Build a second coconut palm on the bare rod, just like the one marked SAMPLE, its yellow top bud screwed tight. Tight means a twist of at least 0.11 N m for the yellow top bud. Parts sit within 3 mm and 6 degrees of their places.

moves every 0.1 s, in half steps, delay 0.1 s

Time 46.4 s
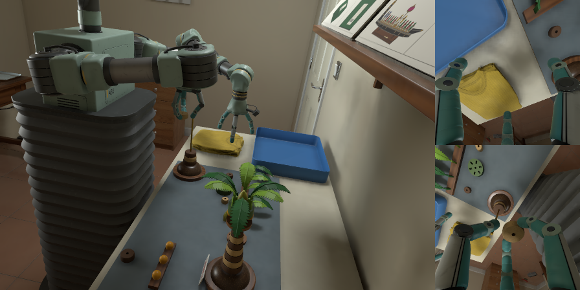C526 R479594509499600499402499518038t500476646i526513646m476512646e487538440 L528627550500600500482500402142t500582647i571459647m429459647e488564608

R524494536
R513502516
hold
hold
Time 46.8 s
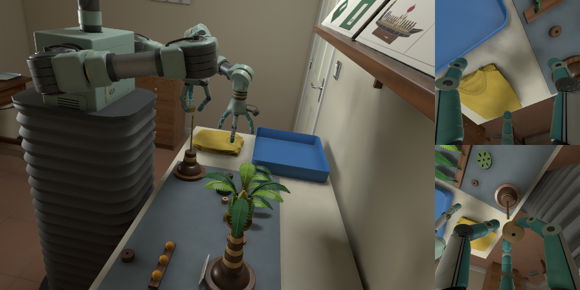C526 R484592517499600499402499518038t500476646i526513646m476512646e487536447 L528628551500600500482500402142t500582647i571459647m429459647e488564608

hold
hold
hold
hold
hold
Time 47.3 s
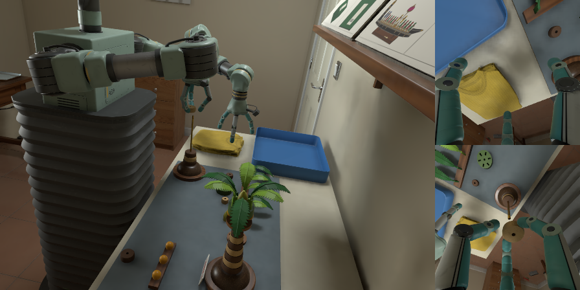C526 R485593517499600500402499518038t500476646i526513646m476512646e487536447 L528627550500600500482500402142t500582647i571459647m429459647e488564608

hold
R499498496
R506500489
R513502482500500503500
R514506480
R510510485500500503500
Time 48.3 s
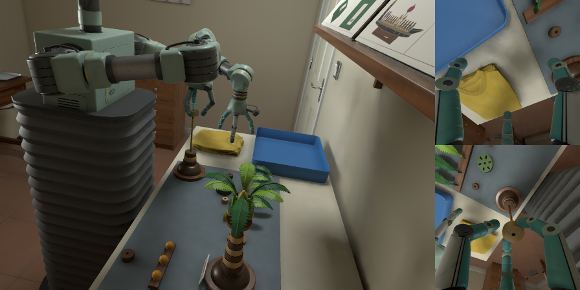C526 R488595514498600499402498518038t500476646i526513646m476512646e487538444 L529627550500600500482500402142t500582647i571459647m429459647e488564608

R497522497
R497532497501500504500
R500538497503500511500
R501538499504500521500
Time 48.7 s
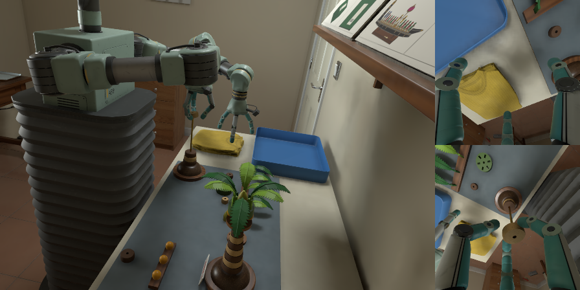C526 R487599514497600499402497518037t500476646i526513646m476512646e488541444 L528627550500600500482500402142t500582647i571459647m429459647e488564608

R501538499504500527500
R501538499507500530500
R500540497507500530500
R500540497507500530500
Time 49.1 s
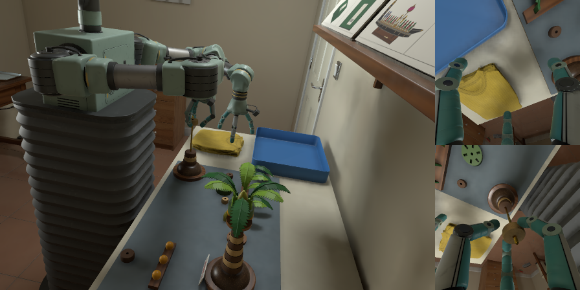C526 R488606514482598502403482518037t500476646i526513646m477512646e488549443 L528627550500600500482500402142t500582647i571459647m429459647e488564608

R500540497505500528500
R501538499505500528500
R499538499505500523500
R499540499504500518500
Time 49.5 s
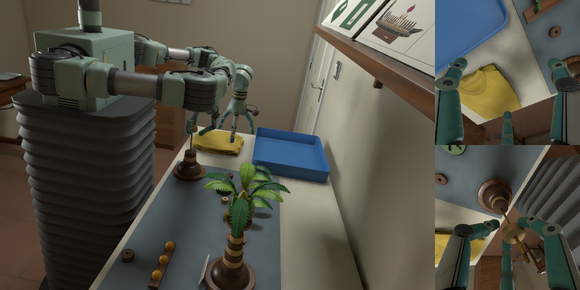C526 R488614514464593505408464517037t500476646i526513646m477512646e488557443 L528627550500600500482500402142t500582647i571459647m429459647e488564608

R497550497e497546508
R499562499
R496570499
R497566500
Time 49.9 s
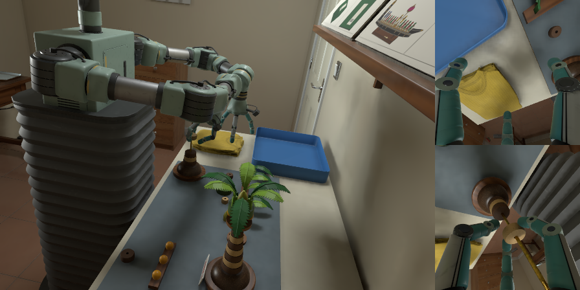C526 R488623514457590507412456516037t500476646i526513646m477512646e488565444 L528628550500600500482500402142t500582647i571459647m429459647e488565608

R496552499
R497536497
R497518497t500497500i497500499m501501500
Rt500492501i502503500m496504501
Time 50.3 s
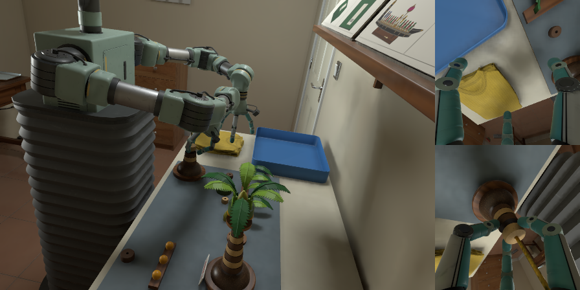C526 R488633514457590507412456516037t500476646i526513646m477512646e487571445 L528627550500600500482500402142t500582647i571459647m429459647e488565608

Rt500489501i504504500m493506501
Ri505505500m493505500
R497496500
Ri502501500
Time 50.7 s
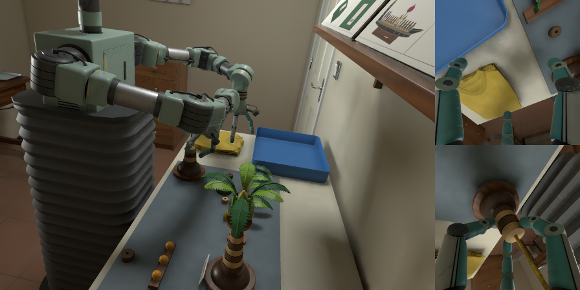C526 R488634514457590507411456516052t500466646i529517646m471517647e487572445 L528627550500600500482500402142t500582647i571459647m429459647e488565608

hold
hold
hold
R510480496
R526464492
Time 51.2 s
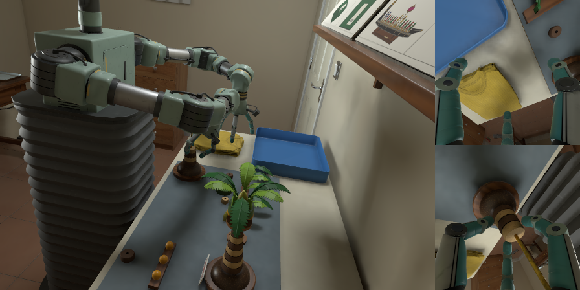C526 R488634514457590507411456516056t500464647i531518646m469518646e487572445 L528627550500600500482500402142t500582647i571459647m429459647e488565608

R550454485
R560458478t500503500i497498500m503498500
R547472465500502497500t500503499i496498499m504498499
R520486449499500496500t500502500i498499500m502499500
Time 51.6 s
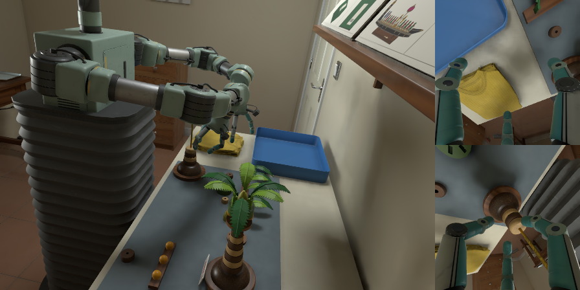C526 R497627512457590507411456516053t500466647i530517646m470517646e488566446 L528627550500600500482500402142t500582647i571459647m429459647e488565608

R488500419499500493500t500503500i497499500m503499500
R465510395499500490500t500503500i497498500m503498500
R449516373499500487500t500501500i498499500m502499500e475516362
R442520366497500486500t500498500i501501500m499501500
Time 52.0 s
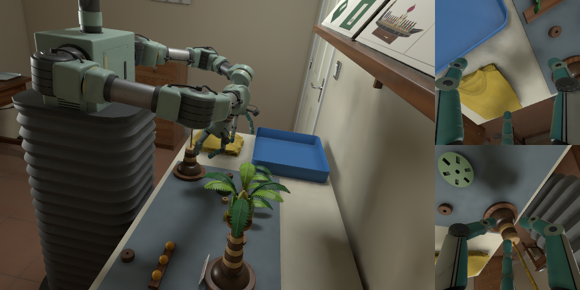C526 R495628497461592506410461517046t500469646i527515646m473515646e487564434 L528627550500600500482500402142t500582647i571459647m429459647e488565608

R441520365497500486500m498501501
R439522366496500487500t500499500
R439520366497500489500
R441520365497500489500
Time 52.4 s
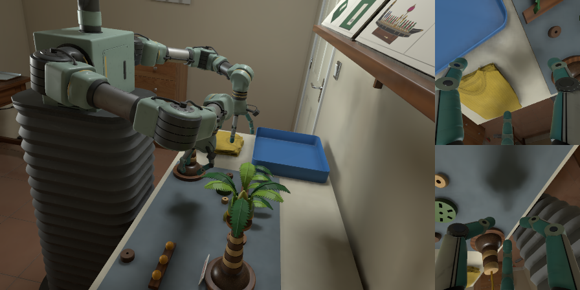C526 R486632473470595505406469517049t500467646i528517646m472516647e479566408 L528627550500600500482500402142t500582647i571459647m429459647e488565608

R442520363499500487500
R442522363497500486500
R440522363497500486500
R441522365496500484500
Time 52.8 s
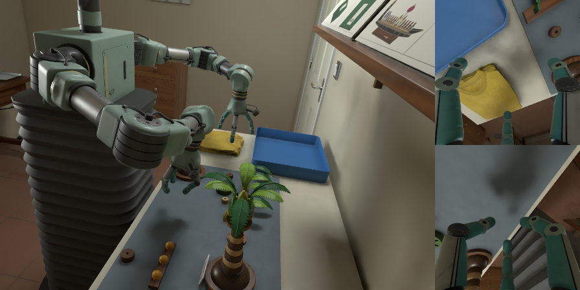C526 R476636449478597504404478518050t500467646i528517646m471516647e465566385 L528627550500600500482500402142t500582647i571459647m429459647e488565608

R441522365496500484500
R441524365496500484500
R439524366496500484500
R441524371495500483500
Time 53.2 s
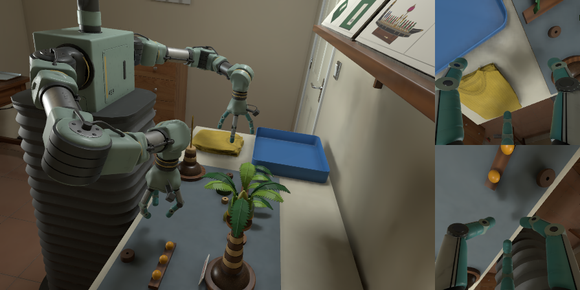C526 R466641425488599502403487518050t500467646i528517646m471516647e442564367 L528627550500600500482500402142t500582647i571459647m429459647e488565608

R446522385495500483500
R456518403496498484500
R468512430497500489500
R478508454499500493500
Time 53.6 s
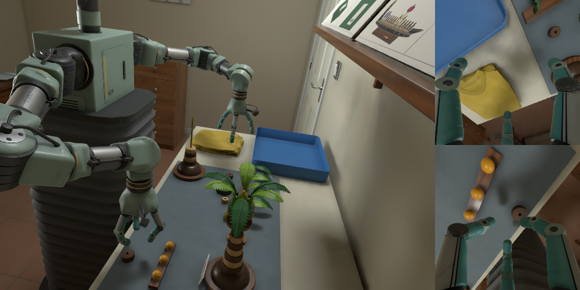C526 R458645404498600500402498518050t500467646i528517646m471516647e416563357 L528627550500600500482500402142t500582647i571459647m429459647e488565608

R489502477499500496500
R494500491
hold
hold
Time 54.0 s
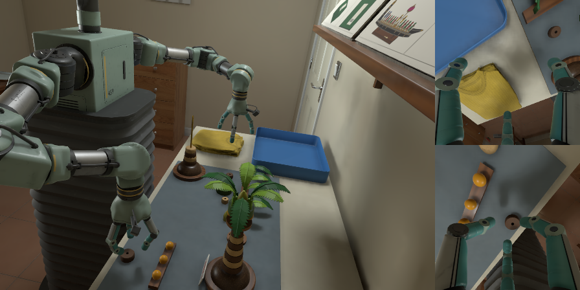C526 R456646400500600500402500518050t500467646i528517646m471516647e408562355 L528627550500600500482500402142t500582647i571459647m429459647e488565608

hold
hold
R499496504
hold
R500498503
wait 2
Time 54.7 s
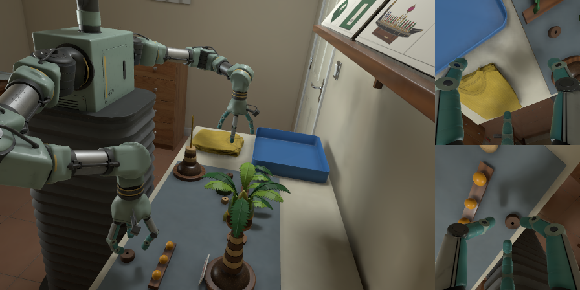C526 R456646400500600500402500518050t500467646i528517646m471516647e408562355 L528627550500600500482500402142t500582647i571459647m429459647e488565608

hold
R499512501
R499528501
R497542500
R497544500
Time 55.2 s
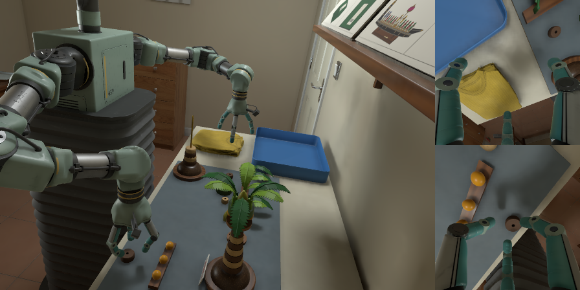C526 R456649400500600500402500518050t500467646i528517646m471516647e409563355 L528627550500600500482500402142t500582647i571459647m429459647e488565608

R496536501
R499526501t500504500i497498500m504498499
Rt500511500i491494500m505497499
R499506501t500510500
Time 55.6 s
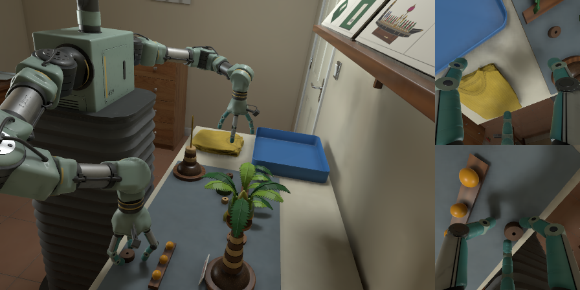C526 R456655400500600500402500518046t500469646i527516646m473516647e411566356 L528627550500600500482500402142t500582647i571459647m429459647e488565608

Rt500505500i496498500m504498500
Rm501500500
Rt500501499i496499498m504498499
hold
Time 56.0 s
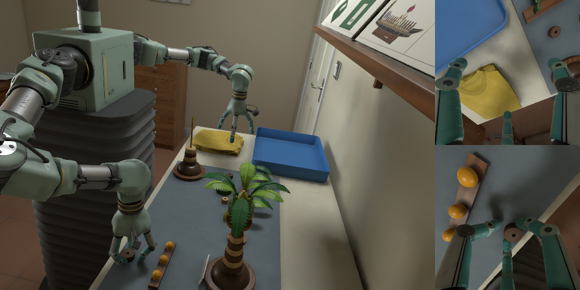C526 R456656400500600500402500518035t500477646i523512647m475514647e411566356 L528627550500600500482500402142t500582647i571459647m429459647e488565608

Rt500503499i495498498m505498498
Ri496498499m505498499
Rt500501500
hold
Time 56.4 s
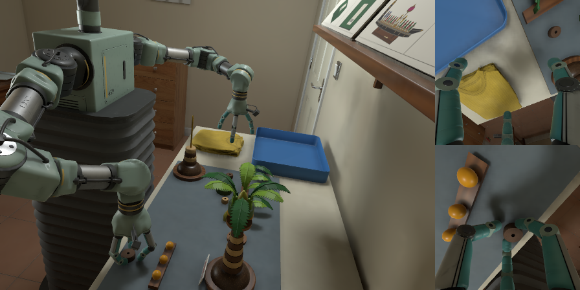C526 R456656400500600500402500518032t500480645i522511646m476512646e411566356 L528627550500600500482500402142t500582647i571459647m429459647e488565608

hold
R499476504
R501452510
R511434531
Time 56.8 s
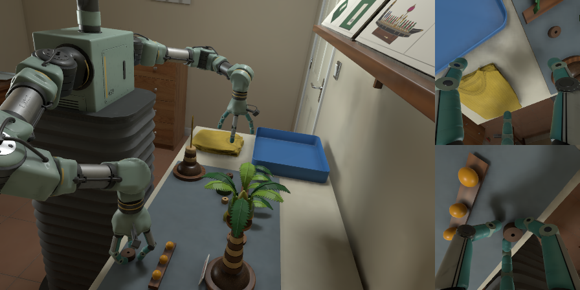C526 R456654401500600500402500518032t500480645i522511646m476512646e411566356 L528627550500600500482500402142t500582647i571459647m429459647e488565608

R519430557e552482508
R531424587
R538416605
R541410617
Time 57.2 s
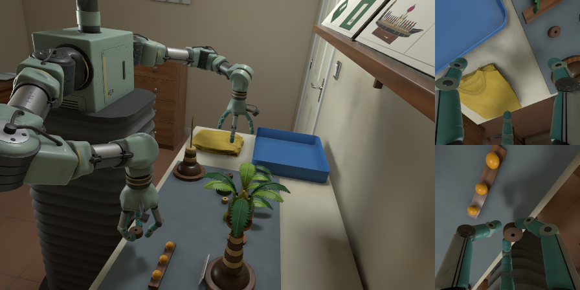C526 R460642411500600500402501518032t500480645i522511646m476512646e417563357 L528627550500600500482500402142t500582647i571459647m429459647e488565608

R541408619
R539410621
R538412625e642464582
R535416628e637458592
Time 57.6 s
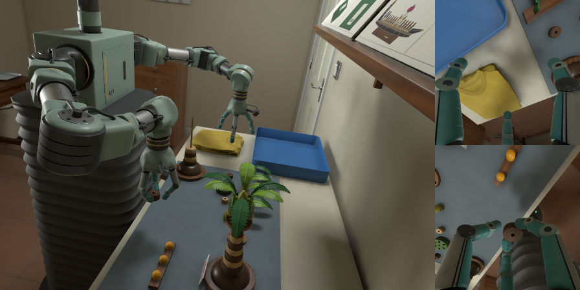C526 R468626432500600499402500518032t500480645i522511646m476512646e441559365 L528627550500600500482500402142t500582647i571459647m429459647e488565608

R534418629
R529424630
R527426633
R524430636
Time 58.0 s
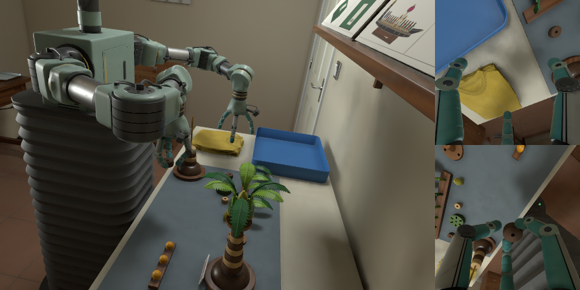C526 R474612455500600499402500518032t500480645i522511646m476512646e464552384 L528627550500600500482500402142t500582647i571459647m429459647e488565608

R521434639
R517438640
R514442643
R514446643
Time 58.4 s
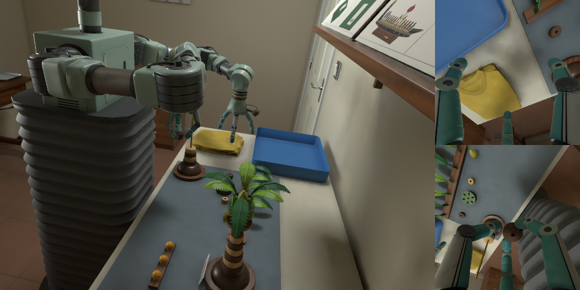C526 R478601480500600499402500518032t500480645i522511646m476512646e480545408 L528627550500600500482500402142t500582647i571459647m429459647e488565608

R515450639
R515460625
R516470608
R513484579
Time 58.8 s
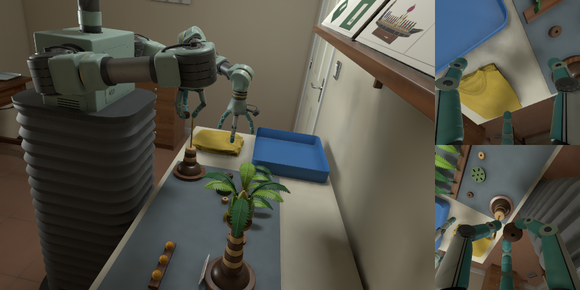C526 R481593505500600499402500518032t500480645i522511646m476512646e486538433 L528627551500600500482500402142t500582647i571459647m429459647e488565608

R511492551
R505498523
hold
hold
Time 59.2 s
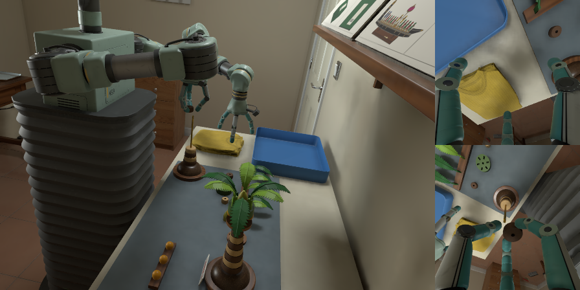C526 R483592514500600499402500518032t500480645i522511646m476512646e487536444 L528627550500600500482500402142t500582647i571459647m429459647e488565608

hold
hold
R497498500
hold
R504500499
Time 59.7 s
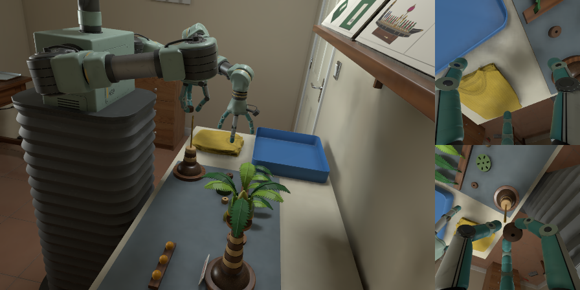C526 R483592514500600499402500518032t500480645i522511646m476512646e487536444 L528627550500600500482500402142t500582647i571459647m429459647e488565608

R517502495
R523506492501502501500
R518510493
R511512494
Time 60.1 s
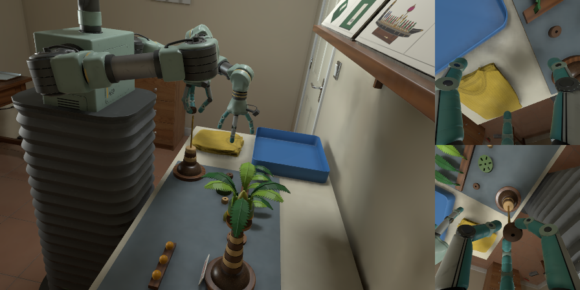C526 R486593514499600500402499518032t500480645i522511646m476512646e487537444 L528627550500600500482500402142t500582647i571459647m429459647e488565608

R503510497
R499510499
R496510499
R496516499
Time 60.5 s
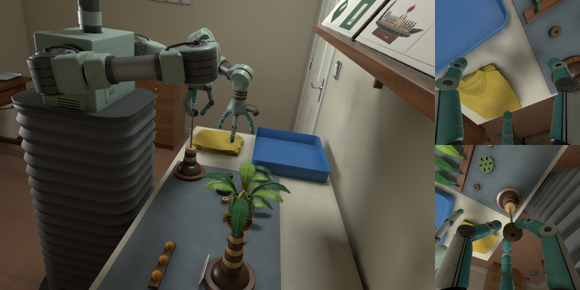C526 R487595513499600500402499519032t500480645i522511646m476512646e487538443 L528627550500600500482500402142t500582647i571459647m429459647e488565608

R499524499
R499532499503500506500
R500536497504500516500
R500536497505500523500
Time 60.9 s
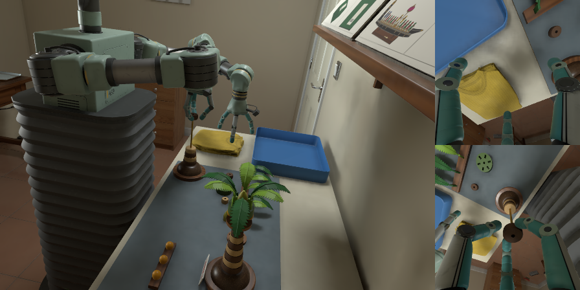C526 R487600513497600501402497519032t500480645i522510646m476512646e488541443 L528627550500600500482500402142t500582647i571459647m429459647e488565608

R503536497505500528500
R501536499505500528500
R501536499505500528500
R500536497507500527500
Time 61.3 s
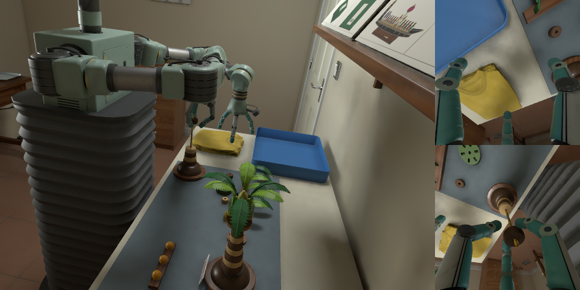C526 R488607513480598504404480518032t500480645i522510646m476512646e488549442 L529627550500600500482500402142t500582647i571459647m429459647e488565608

R500536497505500528500
R500536497507500527500
R500534497505500526500
R499536499504500521500
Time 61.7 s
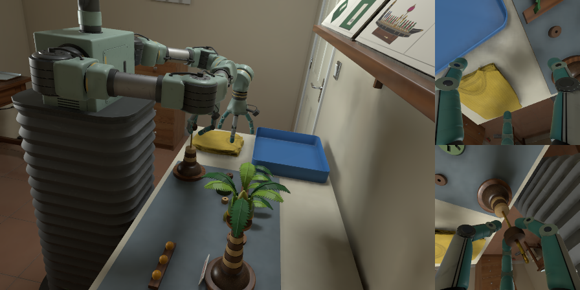C526 R488613513464593507409463517032t500480645i522510646m476512646e488557442 L528627550500600500482500402142t500582647i571459647m429459647e488565608

R499542499
R497552500
R497560497
R497554497
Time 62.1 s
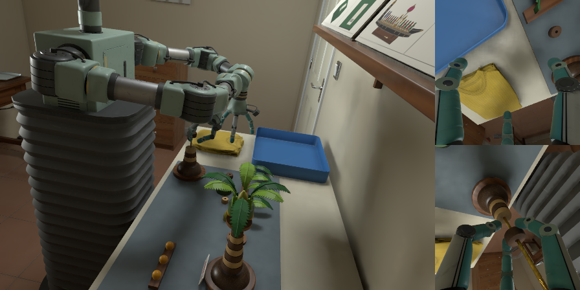C526 R488622513457590508412456517032t500480645i522510646m477512646e488564443 L528627550500600500482500402142t500582647i571459647m429459647e488565608

R497542497
R497522500t500499500i496500499m503500499
R497510500t500494501i500503500m499502500
Rt500489501i505506500m496504500
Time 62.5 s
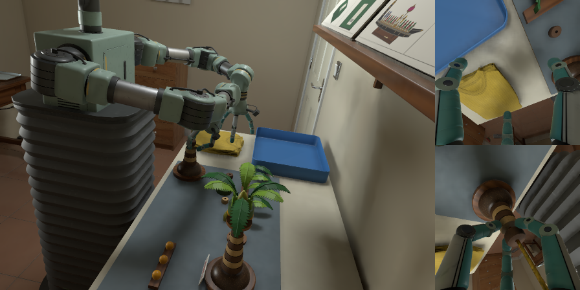C526 R488629513457590508412456517032t500479645i522510646m476512646e487569443 L528627550500600500482500402142t500582647i571459647m429459647e488565608

R497498497t500489501i506506500m495504500
Ri506505500m495503500
Ri504502500m497502500
Ri501501500
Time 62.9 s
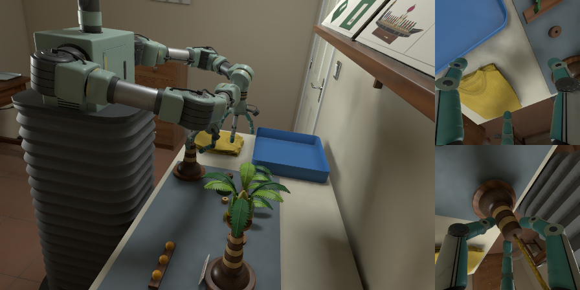C526 R488629513457590508412456517050t500467647i529517646m471516646e487569443 L528627550500600500482500402142t500582647i571459647m429459647e488565608

Rt500499500
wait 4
R496498496
hold
hold
hold
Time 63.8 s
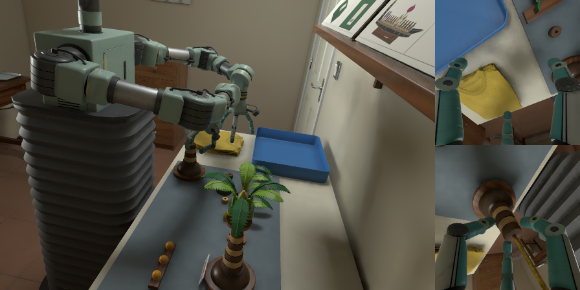C526 R488629513457590508412456517052t500466647i529517646m471517646e487569443 L528627550500600500482500402142t500582647i571459647m429459647e488565608

R510478496 L503496523
R526462492 L506498550
R550452485 L510498574
R560456475501498499500t500503500i497498500m503498500 L512498578
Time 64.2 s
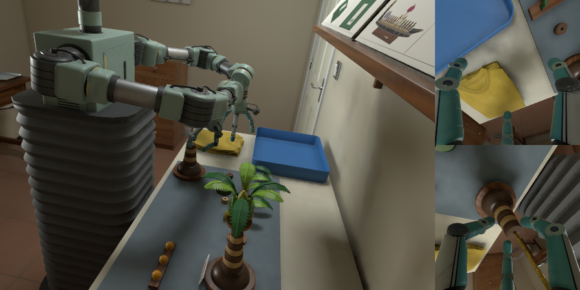C526 R491625512457590508412456517052t500466647i529517646m471517646e488567443 L529627556500600500482500402142t500582647i571459647m429459647e487564610

R547462451503494497500t500503499i497498499m504498499e502472479 L510498568
R524466424504492496500t500503500i498498500m502499500e499478445 L508496545501500499500
R497468391506488494500t500503499i497498499m503499499 L503496523
R480466368506484492500t500503499i497498499m503498499
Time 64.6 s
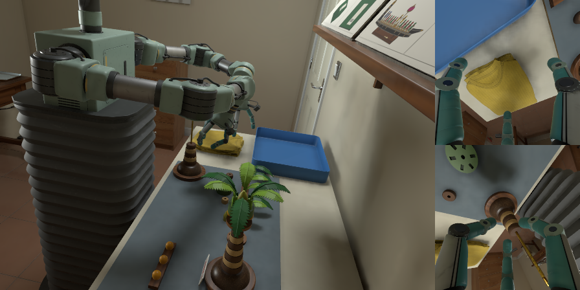C526 R499619503458591508410458513045t500469646i527515646m473515646e488561439 L532628567500600500482500402142t500582647i571459647m429459647e482563616

R468468358506480489500t500501500i499500500m501499500
R461470357506480489500t500502500i498499500m502498500
R458472359506476489500t500498501i502501501m498501501
R455472359506474489500
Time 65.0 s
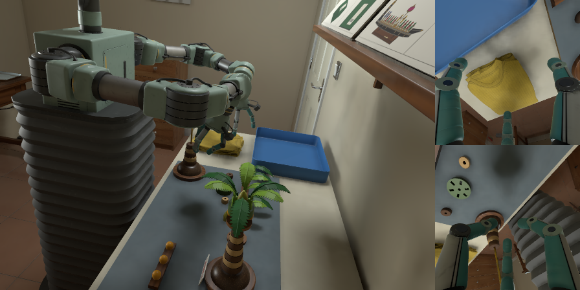C526 R494614478464593507407464501040t500472646i524514646m475514646e483556415 L532627567500600500482500402142t500582647i571459647m429459647e481563617

R451474361506472486500i502501501
R447478359506470486500
R441480359507466485500
R437482361507464485500
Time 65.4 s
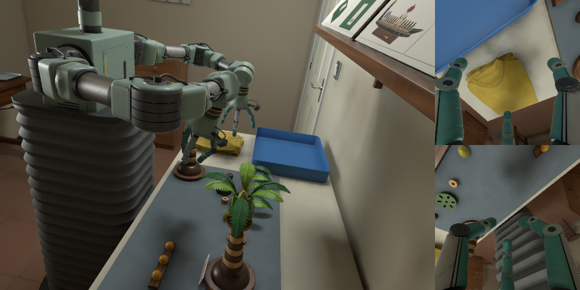C526 R486610453471596506405472483045t500470647i526515647m474515646e471550391 L532628568500600500482500402142t500582647i571459647m429459647e481563617

R432484365506462483500
R431486366504460482500
R430488368503458480500
R430494368503458480500
